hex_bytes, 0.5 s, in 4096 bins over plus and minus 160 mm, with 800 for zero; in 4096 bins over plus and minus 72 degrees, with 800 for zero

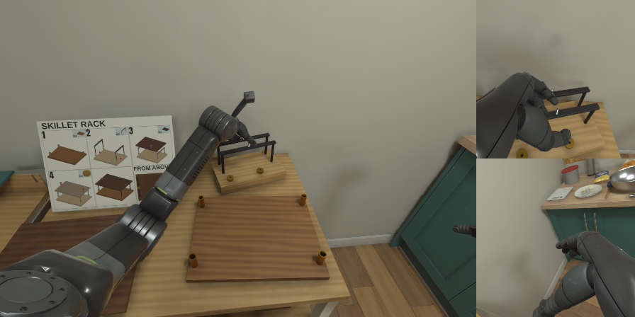R 450 350 253, -22 58 79, 96 0 27, 96, tips 15 -12 123, 21 106 124, 4 106 125, -13 107 122, -28 104 102. L 36 421 640, 60 76 25, 39 0 -92, 28, tips 15 -16 124, 15 -75 125, 6 -43 74, -10 -40 66, -21 -39 60. Base. Head 30 38. Camera 1134, 0 62 78, 100 0 0

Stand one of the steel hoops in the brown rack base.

8007FE7FC8008008000008008008008008008008008008008008008008008008007F36E78AA8067C57E7BDE7FF81C8077EE78B80D7F380080D80080280E7FE80D80B800800800800800
